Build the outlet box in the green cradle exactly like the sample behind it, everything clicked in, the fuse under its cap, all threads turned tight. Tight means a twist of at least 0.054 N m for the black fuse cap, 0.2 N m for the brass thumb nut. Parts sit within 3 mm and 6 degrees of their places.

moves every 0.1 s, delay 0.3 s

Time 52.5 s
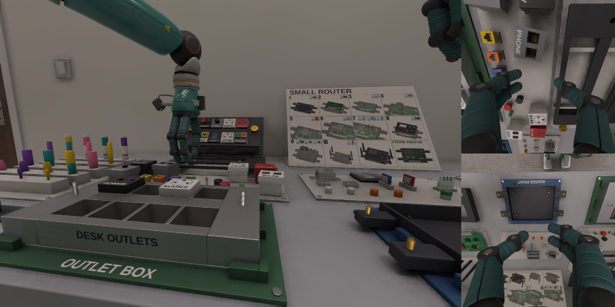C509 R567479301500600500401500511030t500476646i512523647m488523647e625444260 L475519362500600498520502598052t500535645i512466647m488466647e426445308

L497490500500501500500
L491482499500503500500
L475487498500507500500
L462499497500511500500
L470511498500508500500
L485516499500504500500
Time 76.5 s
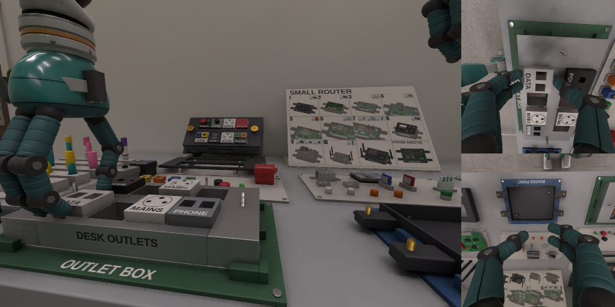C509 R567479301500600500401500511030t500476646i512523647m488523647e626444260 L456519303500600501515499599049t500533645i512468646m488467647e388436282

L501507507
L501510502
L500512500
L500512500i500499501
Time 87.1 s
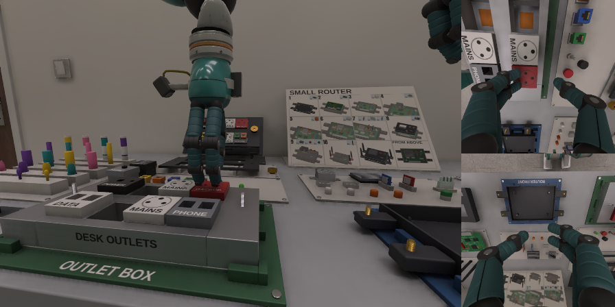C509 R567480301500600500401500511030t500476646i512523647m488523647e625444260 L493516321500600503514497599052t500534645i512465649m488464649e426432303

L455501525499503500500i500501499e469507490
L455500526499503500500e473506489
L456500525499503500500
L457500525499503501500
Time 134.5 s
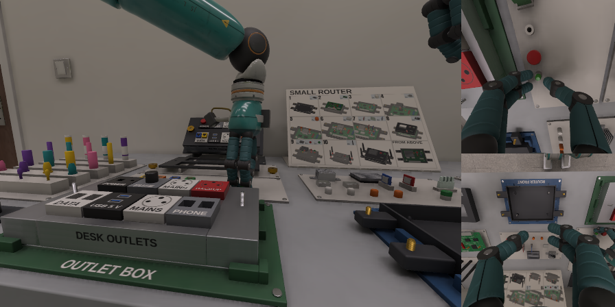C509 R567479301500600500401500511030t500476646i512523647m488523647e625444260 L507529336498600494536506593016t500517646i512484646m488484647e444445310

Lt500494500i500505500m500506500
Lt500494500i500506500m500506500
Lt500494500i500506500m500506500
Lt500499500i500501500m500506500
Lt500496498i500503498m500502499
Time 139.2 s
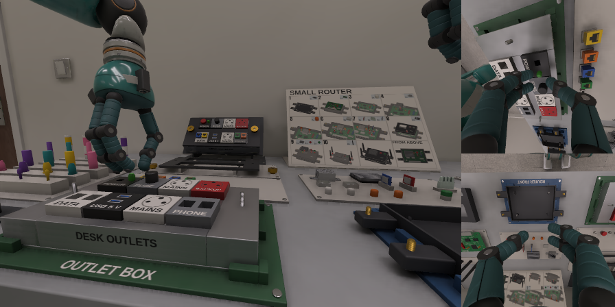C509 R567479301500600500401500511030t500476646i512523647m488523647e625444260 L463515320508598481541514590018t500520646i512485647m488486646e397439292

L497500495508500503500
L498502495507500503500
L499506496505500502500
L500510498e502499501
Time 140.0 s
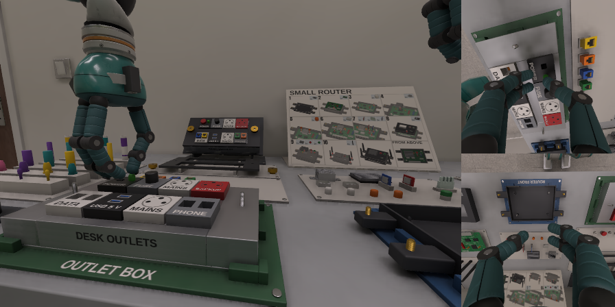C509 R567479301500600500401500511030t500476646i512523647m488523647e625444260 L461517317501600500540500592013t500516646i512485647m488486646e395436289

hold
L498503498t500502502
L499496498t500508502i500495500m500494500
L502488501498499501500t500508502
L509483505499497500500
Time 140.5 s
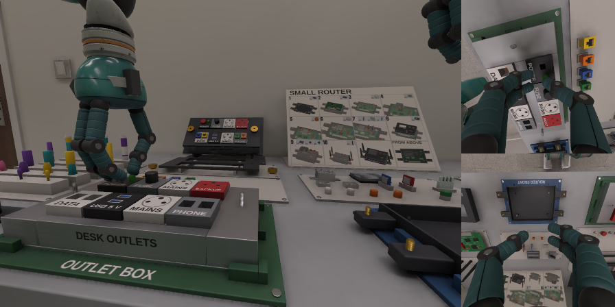C509 R567480301500600500401500511030t500476646i512523647m488523647e625444260 L461517317501600501540499592013t500516644i512485647m488486646e395436289

L524488513499494500500t500501500
L537496521499492501500t500499499
L543500525498490501500e547494525
L544501525498489500500
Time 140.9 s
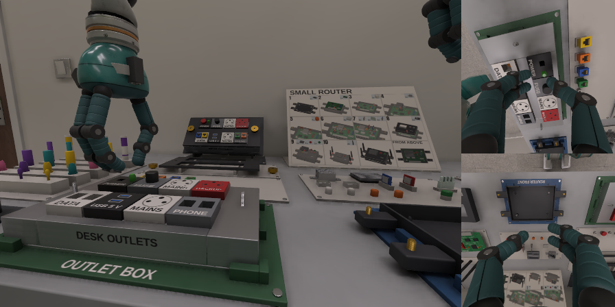C509 R567479301500600500401500511030t500476646i512523647m488523647e626444260 L464512319500600499537501593026t500523647i512480647m488480646e400434292

L544500524499490500500
L543503524500490500500
L536514521500491500500
L527524516499494500500
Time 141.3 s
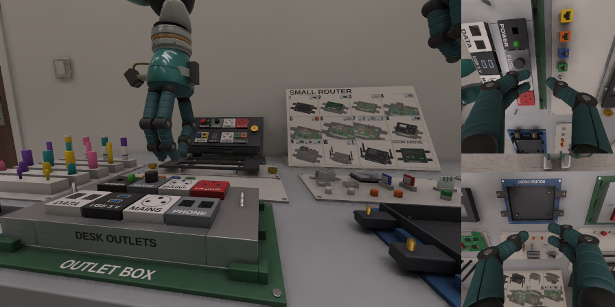C509 R567479301500600500401500511030t500476646i512523647m488523647e625444260 L483512329499600496522504597025t500522646i512480647m488480646e421433302

L515525509500496500500
L506520503
L501512500
L500505500
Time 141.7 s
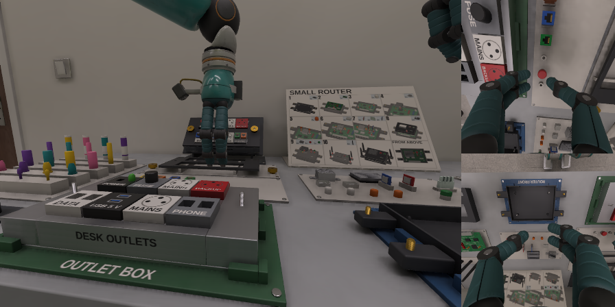C509 R567479301500600500401500511030t500476646i512523647m488523647e625444260 L496518337499600494512506599025t500522646i512480647m488480646e433438307

hold
L499501500
hold
hold
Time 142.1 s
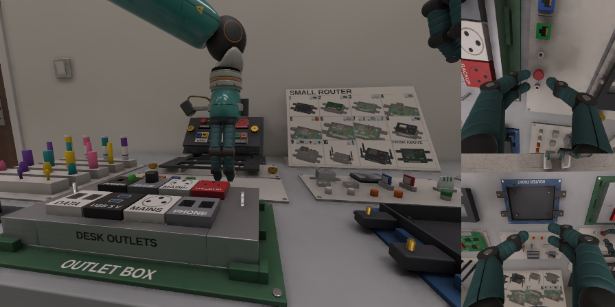C509 R567479301500600500401500511030t500476646i512523647m488523647e625444260 L498523338499600495510505599025t500522646i512480647m488480646e436441308

hold
L500502502
L499504503
L499508502499501500500
L499511500
L500511500
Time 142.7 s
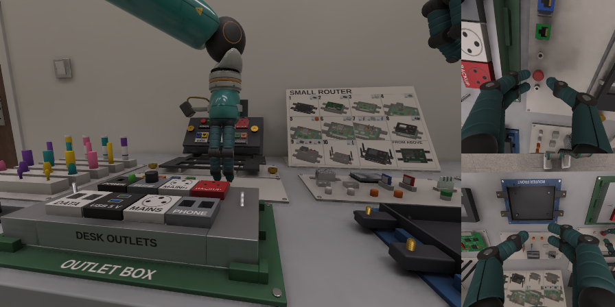C509 R567479301500600500401500511030t500476646i512523647m488523647e625444260 L498524338499600495510505599025t500522646i512480647m488480646e435442309

L500508500
hold
hold
Lt500496500i500505500m500503500
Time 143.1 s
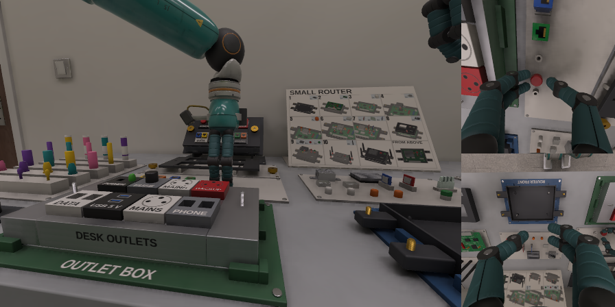C509 R567479301500600500401500511030t500476646i512523647m488523647e626444260 L497529339499600494511506599025t500522646i512480647m488480646e436444310

Lt500490500i500506500m500510500
Lt500495500
Lt500495500i500506500m500504500
Lt500498499i500502499m500501499
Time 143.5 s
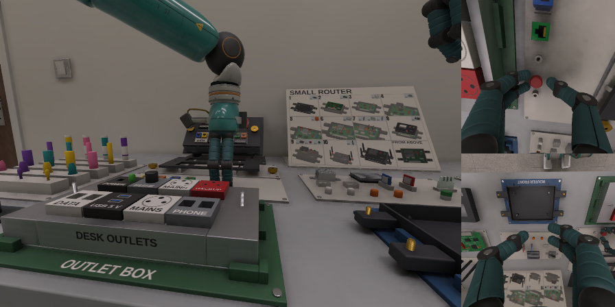C509 R567479301500600500401500511030t500476646i512523647m488523647e626444260 L497529339499600494511506599024t500521646i512480647m488480646e436444310

Lt500493497i500504498m500504498
Lt500491496i500505497m500506497
Lt500493497i500504498
L500498500i500503499
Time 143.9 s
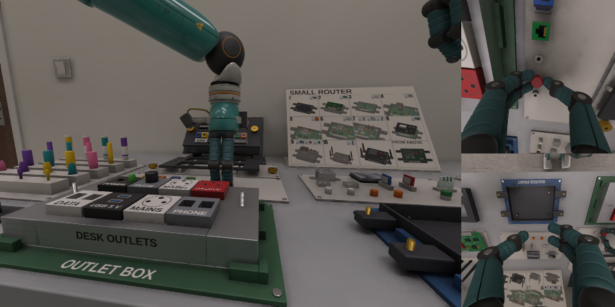C509 R567479301500600500401500511030t500476646i512523647m488523647e625444260 L497529339499600494511506599014t500516646i512486647m488485647e436444310

L500488500
L498476499
L489467495e486479490
L478463490e475476486
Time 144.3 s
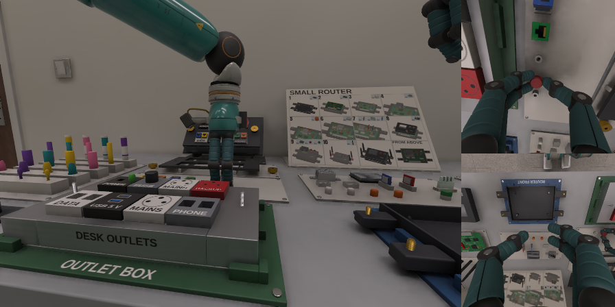C509 R567479301500600500401500511030t500476646i512523647m488523647e626444260 L497529339499600494511506599012t500515645i512486646m488485646e436444310

L466473484500501500500e464481484
L457487481500502500500
L453496480
L452499479500501501500
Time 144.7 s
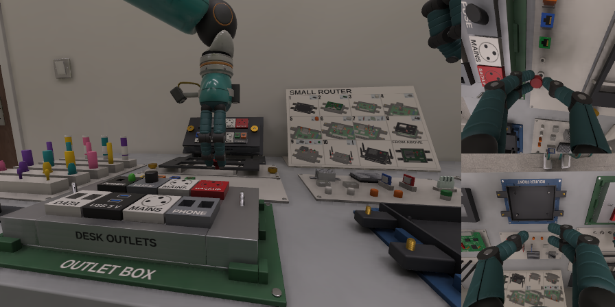C509 R567479301500600500401500511030t500476646i512523647m488523647e625444260 L491514336499600495511505599012t500515645i512486646m488485646e425434304

L453500479500502501500
L456502481
L469507486e473504483
L483512492e488503492
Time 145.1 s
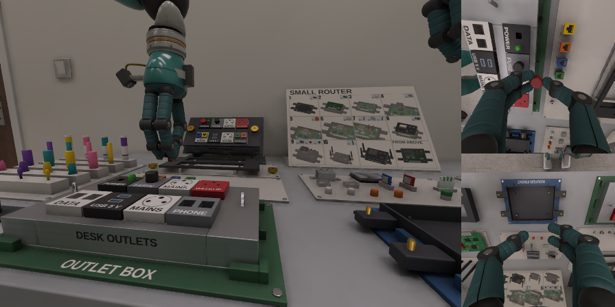C509 R567479301500600500401500511030t500476646i512523647m488523647e626444260 L470512326499600496513505599012t500515645i512486646m488485646e404433294

L493510498
L499505500
hold
hold
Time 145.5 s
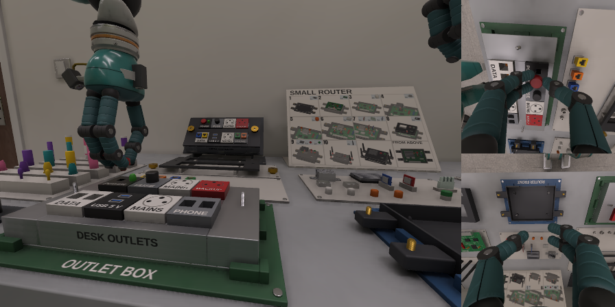C509 R567479301500600500401500511030t500476646i512523647m488523647e626444260 L458515321499600495514505599012t500515645i512486646m488485646e396435289

hold
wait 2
L499503502499500499500
L497506504498500499500
L498506503
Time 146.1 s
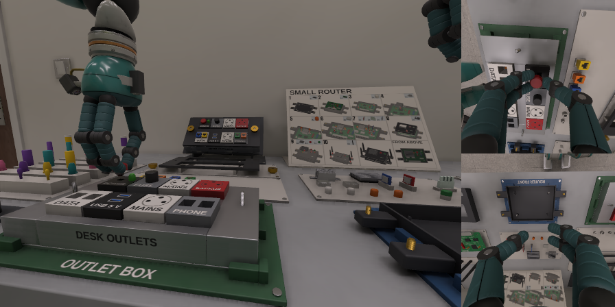C509 R567479301500600500401500511030t500476646i512523647m488523647e625444260 L458516321499600495514505599012t500515645i512486646m488485646e396435289

L500505501t500496498i500502499m500505498
Lt500499500i500501500m500502500
Lt500501500i500499500m500499500
Lt500502500i500498500m500498500
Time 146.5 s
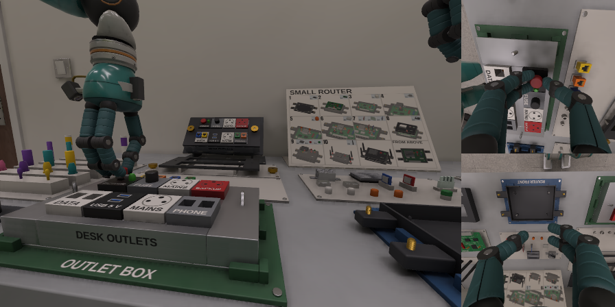C509 R567479301500600500401500511030t500476646i512523647m488523647e626444260 L457518322500600493514507599012t500515645i512486646m488485646e396437290

Lt500503500i500496500m500496500
hold
Lt500502500m500498500
Lt500502500i500498500
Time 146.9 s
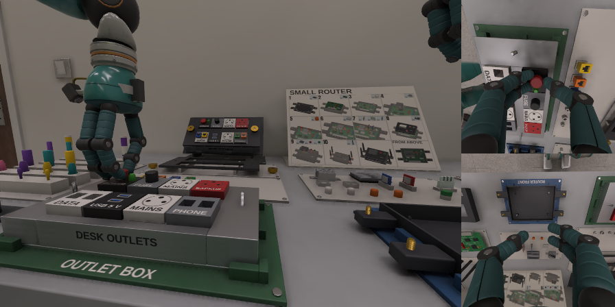C509 R567479301500600500401500511030t500476646i512523647m488523647e625444260 L457519322499600493514507599017t500517645i512484646m488483646e396437290

L500499500
L500493499
L499488498
L499490490502501499500
L499496483505501499500
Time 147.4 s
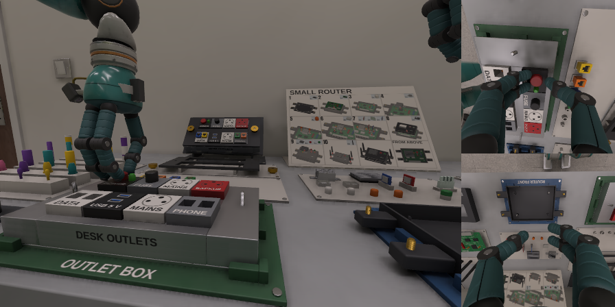C509 R567479301500600500401500511030t500476646i512523647m488523647e625444260 L457518322499600493514507599022t500520645i512481646m488481646e396436290

L498503486504500500500
L499509493
L500512498
L500512499500500500500
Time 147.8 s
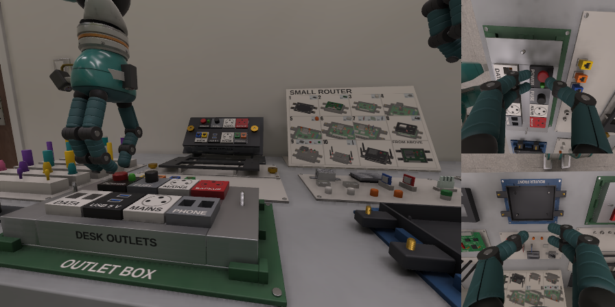C509 R567479301500600500401500511030t500476646i512523647m488523647e625444260 L457515318500600497515503599022t500520645i512481646m488481646e393435287

L499512498t500502501
Lt500503502
Lt500504502
Lt500504503
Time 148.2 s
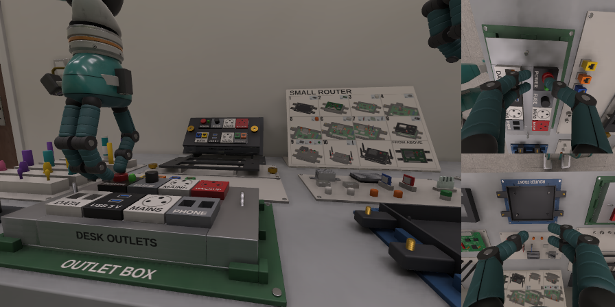C509 R567479301500600500401500511030t500476646i512523647m488523647e625444260 L457517317500600501515499599020t500518644i512481646m488481646e392436286

Lt500505503
L500504497t500505504
L500498498t500509504i500496500m500497500e502496500
L500490501t500509503
L502485507
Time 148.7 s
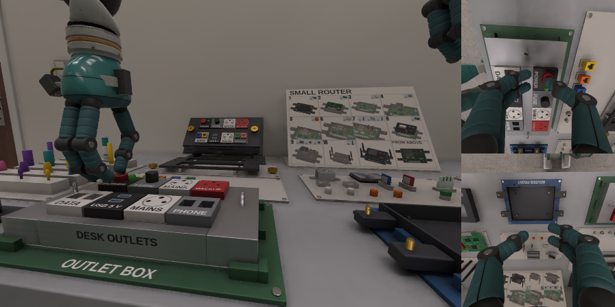C509 R567479301500600500401500511030t500476646i512523647m488523647e625444260 L457517316500600501515499599022t500520645i512481646m488481646e392436286

L506488520t500500499
L511496535t500497498
L513500542t500496498
L513503542e527500520
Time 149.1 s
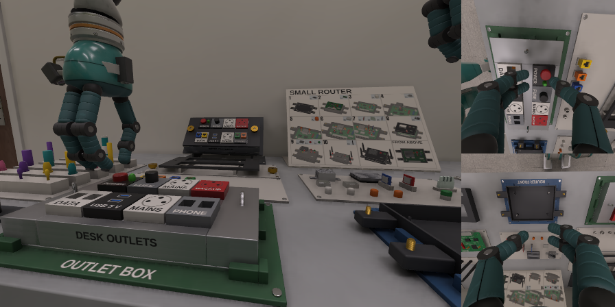C509 R567479301500600500401500511030t500476646i512523647m488523647e626444260 L457512319500600499515501599033t500528648i512477646m488478647e393435286

L511511536e525504519
L508520527
L504523515501500500500
L502519506
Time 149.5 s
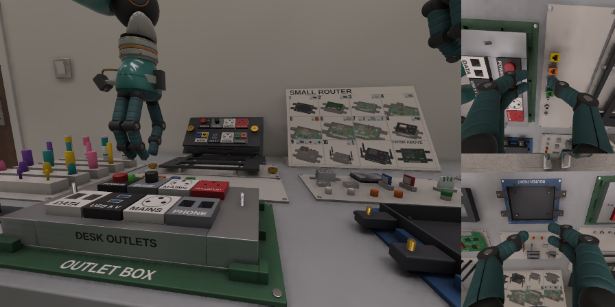C509 R567479301500600500401500511030t500476646i512523647m488523647e625444260 L463514338500600498515502599029t500524646i512477646m488478647e405436296

L501510501
L500503500
hold
hold
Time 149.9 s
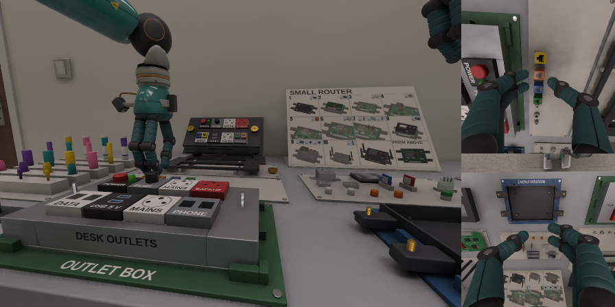C509 R567480301500600500401500511030t500476646i512523647m488523647e626444260 L464522342500600499515501599029t500524646i512477646m488478647e408439299

hold
L499502501
L499504502500499500500
L499508502
L500511501
L500510500
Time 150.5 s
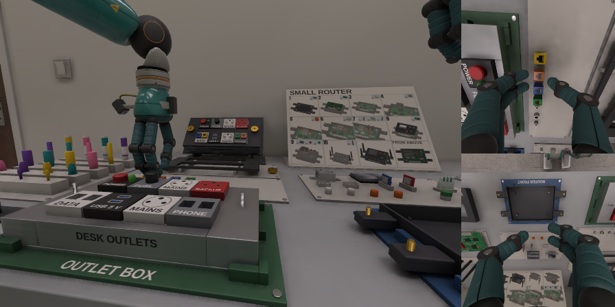C509 R567480301500600500401500511030t500476646i512523647m488523647e626444260 L464523342500600499515501599029t500524646i512477646m488478647e408440300

L500507500
L500504500
hold
hold
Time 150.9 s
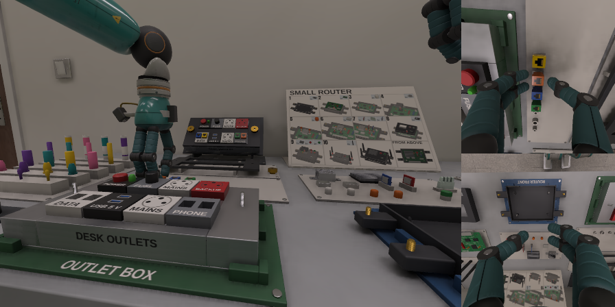C509 R567480301500600500401500511030t500476646i512523647m488523647e626444260 L464527343500600499514501599029t500524646i512477646m488478647e409442301

Lt500495500i500508500m500505500
Li500510500
Lt500495500i500505500m500505500
Lt500495500i500505500m500505500
Lt500497500i500501500m500502500
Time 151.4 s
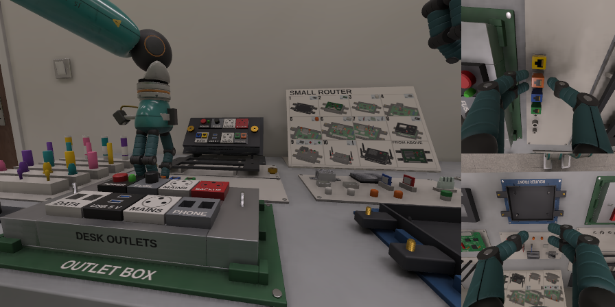C509 R567480301500600500401500511030t500476646i512523647m488523647e626444260 L464527343500600499514501599024t500521646i512480647m488480647e409442301

Lt500497499i500504499m500502499
Lt500494497i500506498m500505498
Lt500491496i500508497m500507497
L500493500m500506498
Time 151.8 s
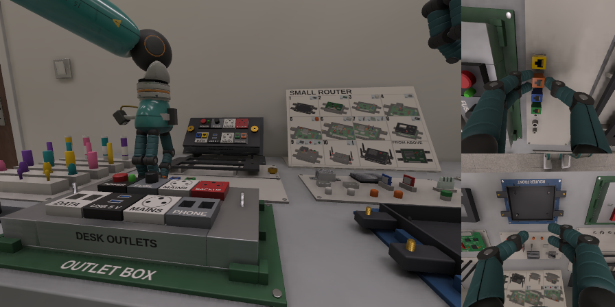C509 R567480301500600500401500511030t500476646i512523647m488523647e626444260 L464527343500600499514501599017t500518646i512484647m488483647e409442301

L500482499t500491497i500509497m500507498
L504470494
L510463485
L517468474i500508497e502480491
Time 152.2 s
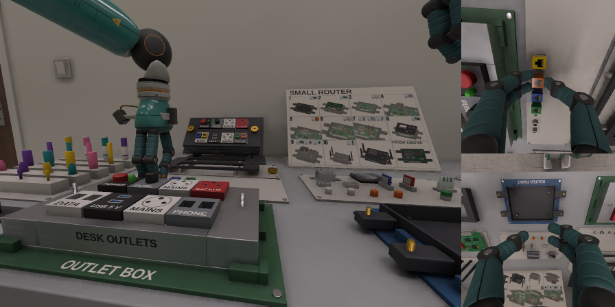C509 R567480301500600500401500511030t500476646i512523647m488523647e626444260 L464526343500600499514501599015t500517645i512485646m488484646e408442301

L523480465e506481493
L527492459
L529498458
L529500458
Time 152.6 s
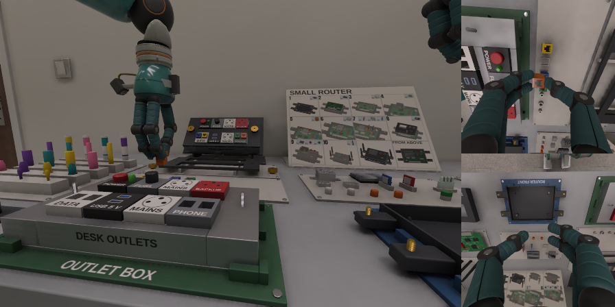C509 R567479301500600500401500511030t500476646i512523647m488523647e626444260 L470511334500600499514501599015t500517645i512486646m488485646e409433296

L529500457
L529499457e524486501
L528500458
L523504465
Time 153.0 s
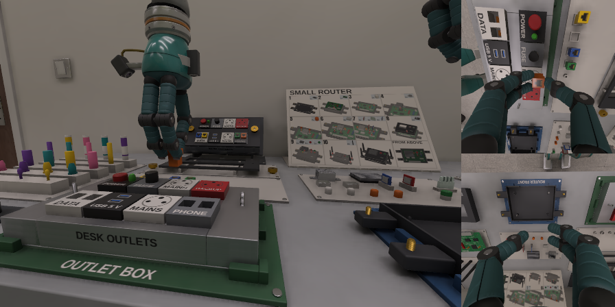C509 R567479301500600500401500511030t500476646i512523647m488523647e625444260 L481510318499600500514501599015t500517645i512486646m488485646e413429296

L514510478499500500500
L507511490
L502507497
L500503500
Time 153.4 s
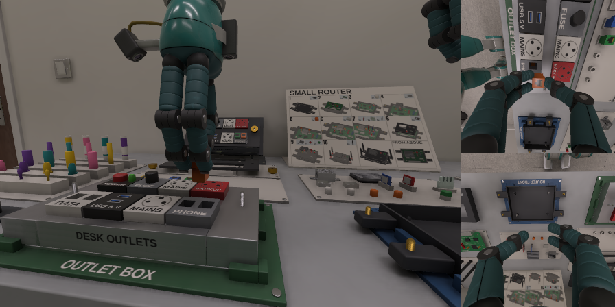C509 R567479301500600500401500511030t500476646i512523647m488523647e625444260 L493510300499600500514500599015t500517645i512486646m488485646e424424297

hold
hold
hold
hold
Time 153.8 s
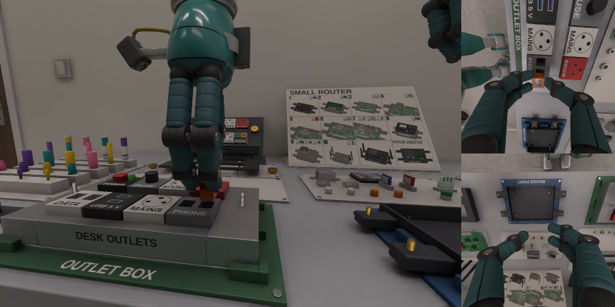C509 R567479301500600500401500511030t500476646i512523647m488523647e625444260 L495514298499600499514501599015t500517645i512486646m488485646e427425299

hold
L499503502500501501500
L498506504
L499508503500501501500
L500508500
L500507499
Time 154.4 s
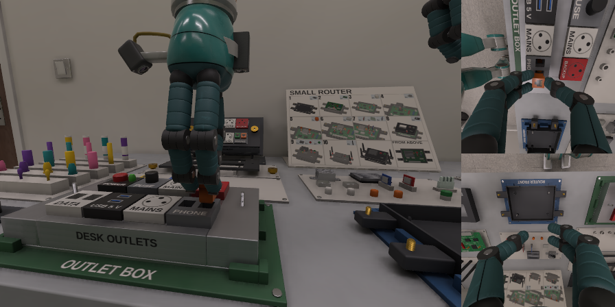C509 R567479301500600500401500511030t500476646i512523647m488523647e625444260 L494515298498600499515501599015t500517645i512486646m488485646e427425299

L500507500t500493498i500506498m500505499
Lt500498499i500502499m500502499
Lt500501500i500499500m500499500
L500500500t500502500i500498500m500498500
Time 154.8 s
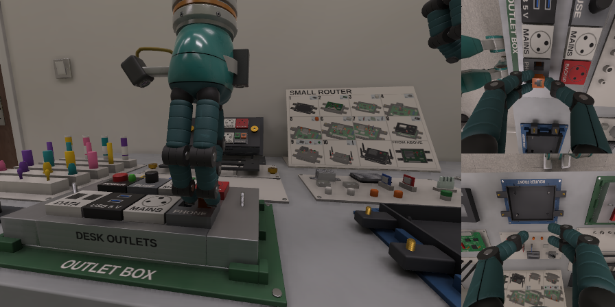C509 R567479301500600500401500511030t500476646i512523647m488523647e626444260 L494518299498600499516501599015t500517645i512486646m488484646e428427300

Lt500503500i500497500m500497500
hold
Lt500501500i500497500
Lm500499500
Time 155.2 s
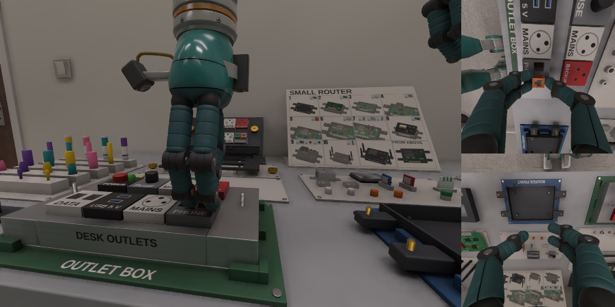C509 R567479301500600500401500511030t500476646i512523647m488523647e626444260 L494519299498600499515501599019t500519645i512484647m488483647e428427301

L500499500i500498500m500499500
L500493500
L500488498
L499490491500499499500
L498497485501499499500
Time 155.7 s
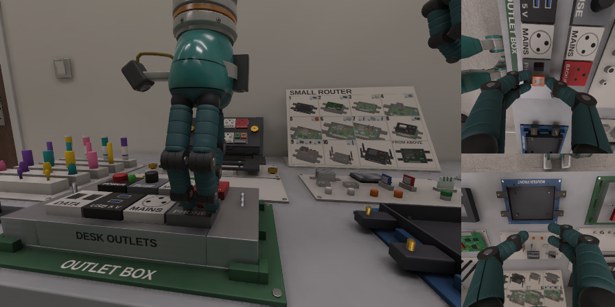C509 R567479301500600500401500511030t500476646i512523647m488523647e625444260 L494518298498600499515501599023t500521645i512480647m488481647e428427300

L498504488
L499509494e503500501
L500512498e503502503
L500512499t500501500e503504504
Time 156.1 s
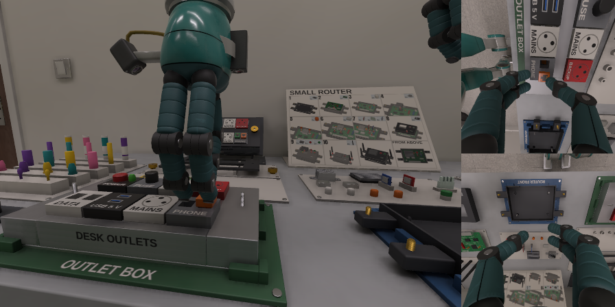C509 R567479301500600500401500511030t500476646i512523647m488523647e626444260 L494515294499600500514500599023t500521645i512480647m488480647e427425299

L500512499t500502501e503505504
Lt500503502e503505504
Lt500504503
hold
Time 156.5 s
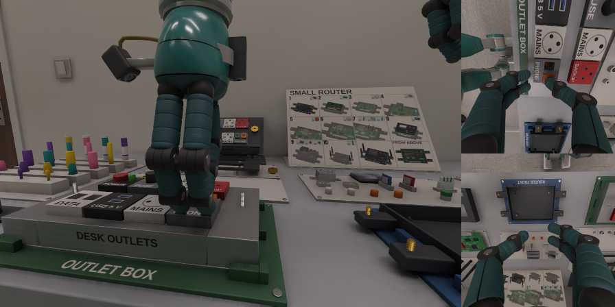C509 R567479301500600500401500511030t500476646i512523647m488523647e626444260 L494517294499600502514498599022t500519643i512480647m488480647e428424299

L500509497t500505504
L500504497
L500497499t500508504i500497500m500497500
L499490504t500508503
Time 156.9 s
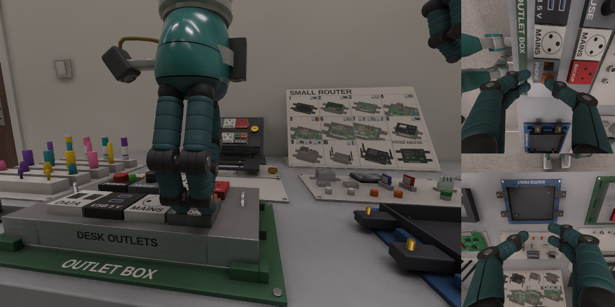C509 R567479301500600500401500511030t500476646i512523647m488523647e626444260 L494517294499600502514498599022t500519644i512480647m488480647e428424299

L497485512t500505501i500498500
L492488528t500499499
L487496544t500497498e483509501
L485500551e486511503
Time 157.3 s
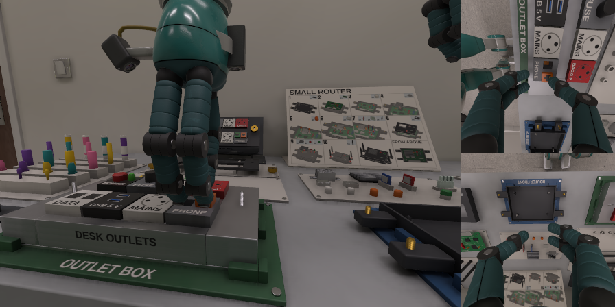C509 R567479301500600500401500511030t500476646i512523647m488523647e625444260 L493514295499600500514500599031t500526648i512478647m488478647e427424298

L486500552500500500500e489512504
L486500552e493513505
L486502550500500500500e497513506
L487508546e501514508
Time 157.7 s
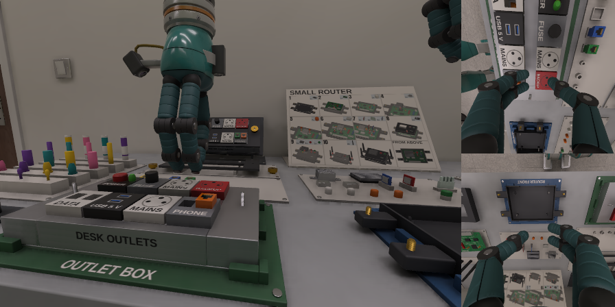C509 R567479301500600500401500511030t500476646i512523647m488523647e626444260 L487512317499600499514501599029t500524646i512478647m488477647e419429299

L489516539e503515509
L494521524e504513508
L498521510
L499514502
